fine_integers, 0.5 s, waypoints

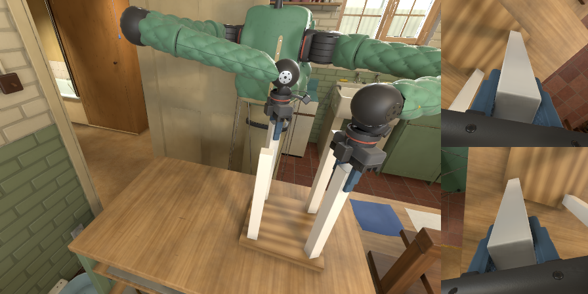R 542 156 340, -1 0 -100, 83 56 0, 36. L 722 373 341, 0 0 -100, 80 60 0, 36. Camera 1242 252 700, -78 -34 -53, -41 91 3
54230,15559,34041,-14677,-27718,36,3585,72238,37274,34140,13996,28122,-15,3585

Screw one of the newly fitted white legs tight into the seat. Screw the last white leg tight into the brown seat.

54246,15576,34053,-27018,-15959,22,0,72290,37315,34137,26653,16641,-44,2596
